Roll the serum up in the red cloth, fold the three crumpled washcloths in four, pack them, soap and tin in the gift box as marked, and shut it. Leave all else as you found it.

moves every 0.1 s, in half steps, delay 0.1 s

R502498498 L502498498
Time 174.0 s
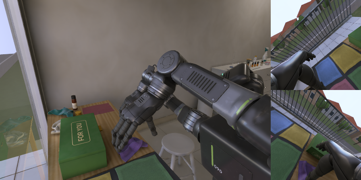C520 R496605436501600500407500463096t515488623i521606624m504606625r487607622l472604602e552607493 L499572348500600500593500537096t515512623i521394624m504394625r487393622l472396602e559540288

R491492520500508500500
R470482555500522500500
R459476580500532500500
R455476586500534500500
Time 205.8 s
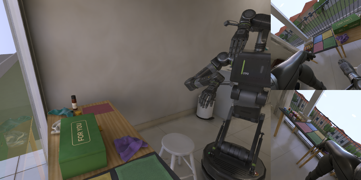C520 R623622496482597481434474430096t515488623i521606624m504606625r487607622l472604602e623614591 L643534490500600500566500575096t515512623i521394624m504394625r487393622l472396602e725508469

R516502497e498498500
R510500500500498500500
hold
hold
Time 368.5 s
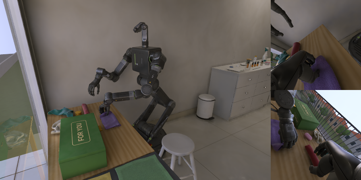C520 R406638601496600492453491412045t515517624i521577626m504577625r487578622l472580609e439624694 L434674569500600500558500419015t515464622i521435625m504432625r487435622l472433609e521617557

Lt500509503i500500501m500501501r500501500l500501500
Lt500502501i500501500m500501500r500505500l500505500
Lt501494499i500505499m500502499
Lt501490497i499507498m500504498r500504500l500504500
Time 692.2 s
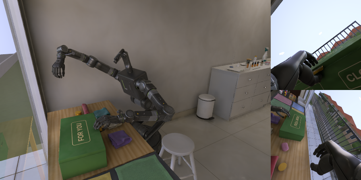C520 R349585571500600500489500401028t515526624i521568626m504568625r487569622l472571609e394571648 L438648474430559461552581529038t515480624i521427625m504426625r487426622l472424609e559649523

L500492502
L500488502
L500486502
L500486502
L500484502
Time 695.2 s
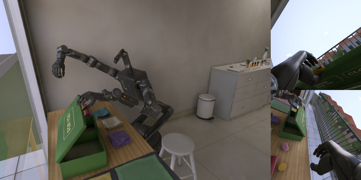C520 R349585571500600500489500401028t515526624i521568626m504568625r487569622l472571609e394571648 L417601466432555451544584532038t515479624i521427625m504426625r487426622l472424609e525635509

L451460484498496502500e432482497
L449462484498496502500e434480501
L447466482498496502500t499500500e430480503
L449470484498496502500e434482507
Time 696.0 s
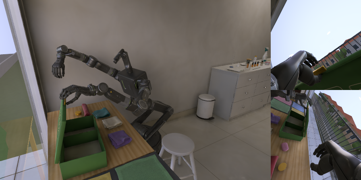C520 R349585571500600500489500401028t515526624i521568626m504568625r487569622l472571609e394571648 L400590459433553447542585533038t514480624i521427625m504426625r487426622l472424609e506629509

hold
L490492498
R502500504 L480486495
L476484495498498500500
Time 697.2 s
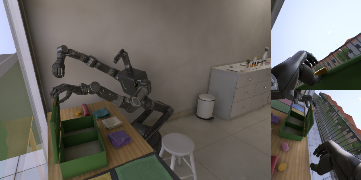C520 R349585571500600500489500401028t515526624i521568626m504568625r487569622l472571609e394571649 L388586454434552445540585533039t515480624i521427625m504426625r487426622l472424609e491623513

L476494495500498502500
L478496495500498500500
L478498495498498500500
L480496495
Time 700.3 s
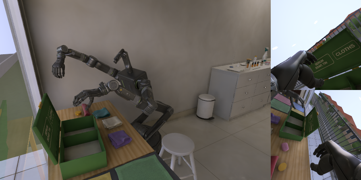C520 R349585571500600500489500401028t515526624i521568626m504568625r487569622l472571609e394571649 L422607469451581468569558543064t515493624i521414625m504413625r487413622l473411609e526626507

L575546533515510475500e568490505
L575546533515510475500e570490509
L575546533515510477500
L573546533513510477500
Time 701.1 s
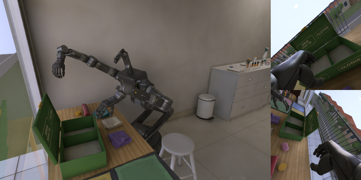C520 R349586571500600500489500401028t515526624i521568626m504568625r487569622l472571609e394571648 L451631482479597490588523541065t515493624i521414625m504413625r487413622l472411609e553622513

L549566524509506478500
L547566522509506478500
L547566524511506478500
L545562522509506480500
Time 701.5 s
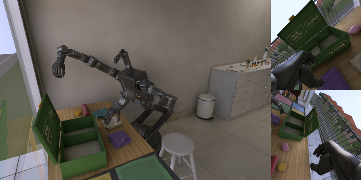C520 R349585571500600500489500401028t515526624i521568626m504568625r487569622l472571609e394571648 L462646487495600498592506538065t515493624i521414625m504413625r487413622l472411609e560620516

L529536515506504488500
hold
L500498502
hold
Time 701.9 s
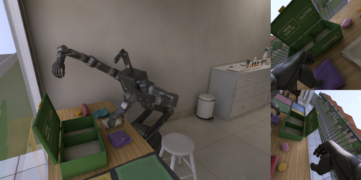C520 R349585571500600500489500401028t515526624i521568626m504568625r487569622l472571609e394571648 L466651488500600500593500537065t515493624i521414625m504413625r487413622l472411609e562618517

hold
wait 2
L498496502
hold
hold
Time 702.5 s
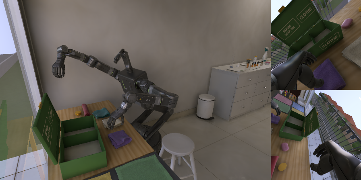C520 R349586571500600500489500401028t515526624i521568626m504568625r487569622l472571609e394571648 L466651488500600500593500537065t515493624i521414625m504413625r487413622l472411609e562619517

hold
L506526500500494500500
L512554498500490500500
L514568497500488500500
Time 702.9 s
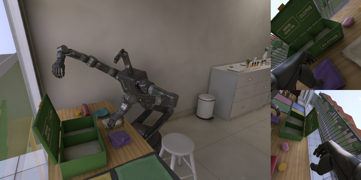C520 R349586571500600500489500401028t515526624i521568626m504568625r487569622l472571609e394571648 L467657488500600500592500540065t515493624i521414625m504413625r487413622l472411609e564618518

L512564498500490500500
L508548500498494500500
L502530502
L500522502
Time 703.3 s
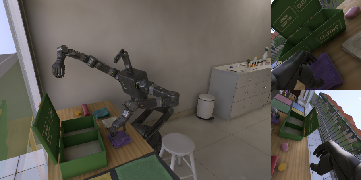C520 R349585571500600500489500401028t515526624i521568626m504568625r487569622l472571609e394571648 L468668487500600500590500545065t515493624i521414625m504413625r487413622l472411609e566617519

L500520502
L500520502
L502518502
L502512504
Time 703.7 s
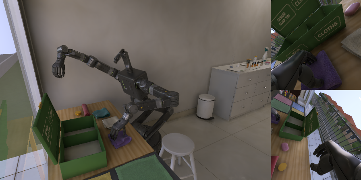C520 R349585571500600500489500401028t515526624i521568626m504568625r487569622l472571609e394571648 L468672487500600499590501545065t515493624i521414625m504413625r487413622l472411609e566618519

Li500499500
L502508502502500498500t500497500i500502500m500503500r500502500l500501500
Lt500494500i500503500m500502500r500506500l500506500
Lt501487500i500507500m500503500
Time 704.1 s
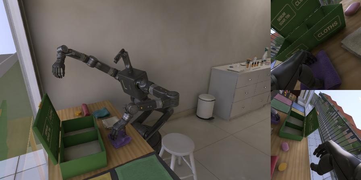C520 R349586571500600500489500401028t515526624i521568626m504568625r487569622l472571609e394571648 L468672487499600500589501545064t515493624i521414625m504414625r487414622l473413610e566618519

Lt501482499i500509500m500505500r500505500l500505500
Lt501481498i500511500m500506500r500504500l500503500
Lt501482497i500512499m500507499r500506500l500504500
Lt501489498i500511499m500507500r500508500l500506500
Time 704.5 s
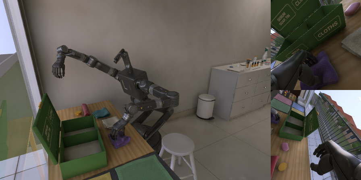C520 R349586571500600500489500401028t515526624i521568626m504568625r487569622l472571609e394571648 L468672487499600500590501545040t516476623i521421625m504420625r487420622l472419609e566618519

Lt500496499i500508499m500506500r500508500l500507500
Lt500500501m500504501r500507500l500506500
Lt500502501i500504500r500506500l500505500
Lt500500501i500504500m500502500
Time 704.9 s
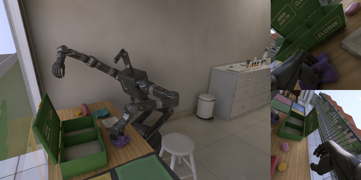C520 R349586571500600500489500401028t515526624i521568626m504568625r487569622l472571609e394571648 L468672487499600499590501545033t516473623i521426625m504425625r487428622l472427609e566618519

Lt500498500i500505500m500503500r500504500l500503500
Lt500496500i500507500m500504500
Lt500489497i500510498m500506499r500503500l500502500
Lt501484496i500513498m500507499r500503499l500502500
Lt502479494i500514497m500508499r500504499l500503500
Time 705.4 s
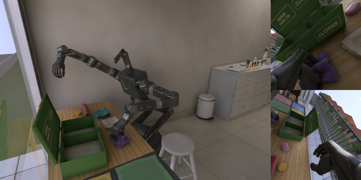C520 R349586571500600500489500401028t515526624i521568626m504568625r487569622l472571609e394571648 L468672487499600500590501545026t516471623i521430625m504429624r487431622l472430609e566618519

Lt502479493i499514497m500507499
Lt502479492i499515496m500507499r501504500l500503500
Lt502479492i499515496m500508499r501505500l500504500
Lt502478491i500516495m500508498
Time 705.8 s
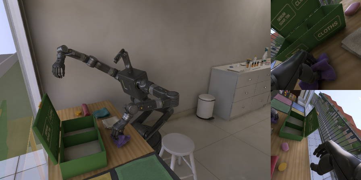C520 R349585571500600500489500401028t515526624i521568626m504568625r487569622l472571609e394571648 L468672487499600500590501545016t516465622i520434625m504433624r487434622l472433609e566618519

Lm500508498r500504500l500503500
L502508504t503477490i500516495r500504500l500502500
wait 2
Lt502477490i499516495m500508497r500504499l500501500
Lt502476490i499517495
Lm500508498
Ll500501500
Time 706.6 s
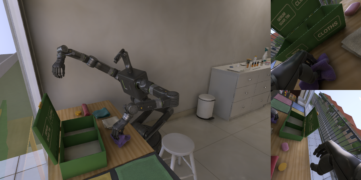C520 R349586571500600500489500401028t515526624i521568626m504568625r487569622l472571609e394571648 L468672487499600499590501545014t516465623i520436625m504436625r487438622l472439609e566618519

Li500517495m501509498r500504499
Ll500501500
Lt503475489i500518494
Lt503474489m500509497r501504499l501501500
hold
Ll500501500
hold
L504506504r500504499
L504498504
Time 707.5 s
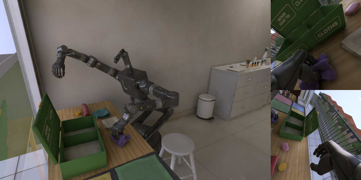C520 R349586571500600500489500401028t515526624i521568626m504568625r487569622l472571609e394571648 L468672487499600500590501545014t516465623i521436625m504436625r487438622l472440609e566618519

L502488504
L502480504
L500472502
L500470502l500501500
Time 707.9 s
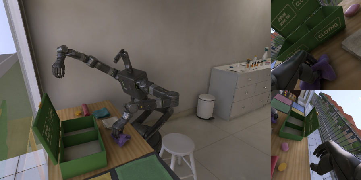C520 R349586571500600500489500401028t515526624i521568626m504568625r487569622l472571609e394571648 L468669487500600500590500545013t516465623i521436625m504437625r487439622l472440609e566617519

L500470502i499518494
L500472502
L500470502t503474489r501504499
L500472502i500518494m501509497
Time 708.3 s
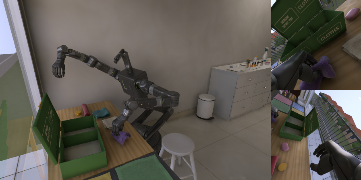C520 R349585571500600500489500401028t515526624i521568626m504568625r487569622l472571609e394571648 L468663487500600500589500545013t516465623i520437625m504437625r487440622l472441609e566617519

L500474502t503473489
L500482502
Li500519493m500509496r500504499l501501500
Lt503472488m500510496
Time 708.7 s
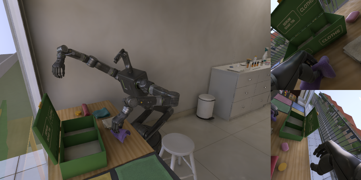C520 R349585571500600500489500401028t515526624i521568626m504568625r487569622l472571609e394571648 L468660487500600500590500545013t516465623i521437626m504437625r487440622l472441609e565617519

hold
hold
Ll500501500
hold
L500498502
Lr500504499
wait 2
L492460504r501504499
L484422505
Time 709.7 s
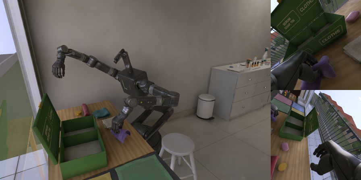C520 R349585571500600500489500401028t515526624i521568626m504568625r487569622l472571609e394571648 L468659487501600500590499545013t517465624i522437626m504438625r487441623l473443609e564618518

L474410507500502500500e455518476
L464420507
L450426508500504500500
L442434508
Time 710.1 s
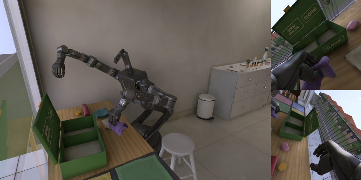C520 R349586571500600500489500401028t515526624i521568626m504568625r487569622l472571609e394571648 L461642488500600501590500544013t517465624i522437626m504438625r487441623l473443609e552622513

L436442511498502500500
L428448511498502500500
L422458511
L418466511500502500500
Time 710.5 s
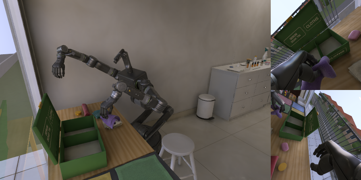C520 R349585571500600500489500401028t515526624i521568626m504568625r487569622l472571609e394571648 L447630489500600500591500542013t517465624i522437626m504438625r487441623l473443609e532623507

L418476511
L416482509498502500500
L416492509
L418498509498502502500
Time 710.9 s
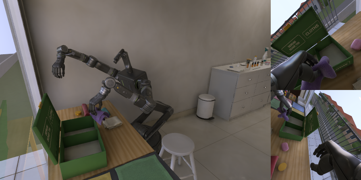C520 R349585571500600500489500401028t515526624i521568626m504568625r487569622l472571609e394571649 L429626491501600500591499541012t517465624i522437626m504438625r487441623l473443609e513621507

L420508509500502502500
L426516507500502502500e440494512
L432524507
L438530506498502500500
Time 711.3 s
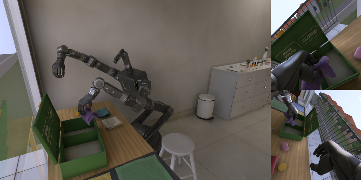C520 R349585571500600500489500401028t515526624i521568626m504568625r487569622l472571609e394571649 L412629492500600501592499539012t517465624i522437626m504438625r487441623l473443609e500620510

L446544506
L456552504498502502500
L468560501500502502500
L480564499
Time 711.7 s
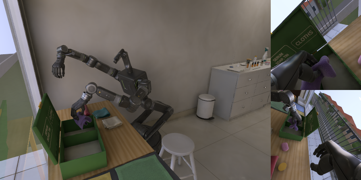C520 R349586571500600500489500401028t515526624i521568626m504568625r487569622l472571609e394571649 L401639492500600500593499538012t517465624i522437626m504438625r487441623l473443609e493625512

L490562500500502500500
L498556502
L502550502
L502544502498500502500
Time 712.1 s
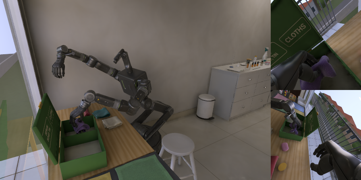C520 R349585571500600500489500401028t515526624i521568626m504568625r487569622l472571609e394571649 L399652492501600501593499537012t518465624i522437626m504438625r487441623l473443609e494631513

L502526502
L500508502
hold
hold
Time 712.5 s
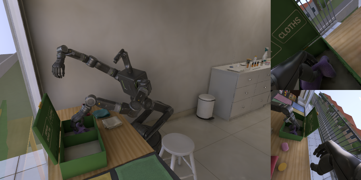C520 R349585571500600500489500401028t515526624i521568626m504568625r487569622l472571609e394571649 L399658492500600500593500537012t518465624i522437626m504438625r487441623l473443609e495634513

hold
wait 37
L502510502
L502522502
L502530502
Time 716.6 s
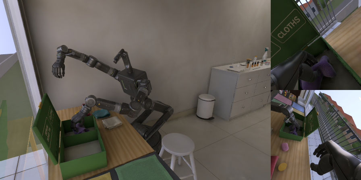C520 R349585571500600500489500401028t515526624i521568626m504568625r487569622l472571609e394571649 L399660492500600500593500537012t518465624i522437626m504438625r487441623l473443609e496635513

L500528502500500500500
L500528504
L500526504
L500524502
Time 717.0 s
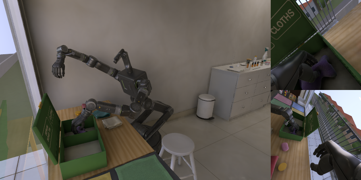C520 R349585571500600500489500401028t515526624i521568626m504568625r487569622l472571609e394571649 L399667492500600500593500537012t518465624i522437626m504438625r487442623l473443609e497638514

L502522502e502504500
L502518502
L502518502
L502518502
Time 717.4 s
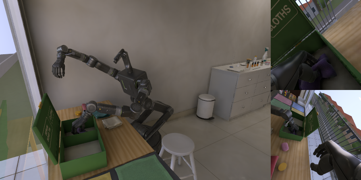C520 R349585571500600500489500401028t515526624i521568626m504568625r487569622l472571609e394571649 L399669492500600500593500537012t518464623i522437626m504438625r487442623l473443609e497638513

hold
hold
Lt501475489i498518494
Lt501476490i498517494m500508497
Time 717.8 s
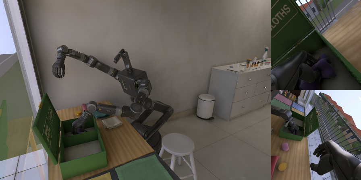C520 R349586571500600500489500401028t515526624i521568626m504568625r487569622l472571609e394571648 L399670492499600500593501537012t517464623i521436626m503438625r487442622l473443609e497639514

Lt500479491i499516495r500502499
Lt499488496i500511497m501505498r500500499l500497500
Lt498502500i500502499m501499500r500495499l500494500
Lt498506501i500499499m501498500r500494499
Lt497506501m500498500r501494499l500493500
Lt497505501
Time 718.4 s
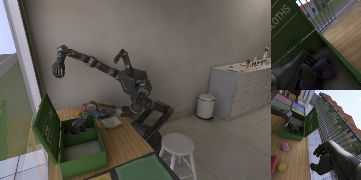C520 R349586571500600500489500401028t515526624i521568626m504568625r487569622l472571609e394571648 L399670492499600500593501537019t517469624i521434625m504436625r487437621l473436609e497639514

Lt497507501i500498500m500495500r500494500l500494500
Lt497507500r500494501
Lt497507500i499498500m500494500l500497500
Li499498500m500496501r500497501
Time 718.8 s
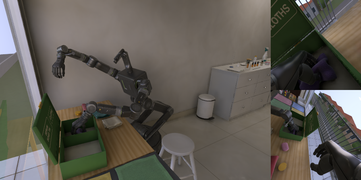C520 R349586571500600500489500401028t515526624i521568626m504568625r487569622l472571609e394571648 L399670492499600500593501537025t515474624i521434625m504433624r488431621l473431609e497639514

Lt498509501i500494500m500493501r500495500l500496500
Li500494501m500493502r500495500
Lt499512501i500490501m500489502r500492500l500494500
Lt499511500i500491500m500490501r500493500
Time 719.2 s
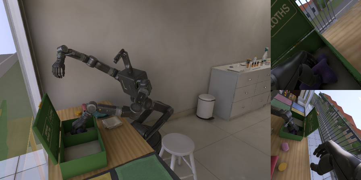C520 R349585571500600500489500401028t515526624i521568626m504568625r487569622l472571609e394571648 L399670492499600500593501537035t514479624i521429625m504428625r488426621l473427610e497639514

Li500491500m500491501
Lt500506500
Lt501508500i500492500m500492500r499495500l500496500
Lm500492501r499496500
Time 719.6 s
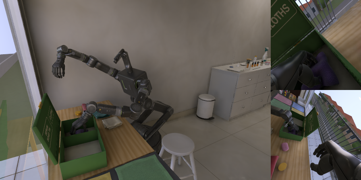C520 R349585571500600500489500401028t515526624i521568626m504568625r487569622l472571609e394571648 L399670492499600500593501537048t513485624i521422625m504422625r488421621l473423610e497639514

Lt502510500i501491500m500490500r499493500l500494500
Li501493501m500492501r500495500
Lt502511500i501490501m500489501r500493500l500494500
Li500492500
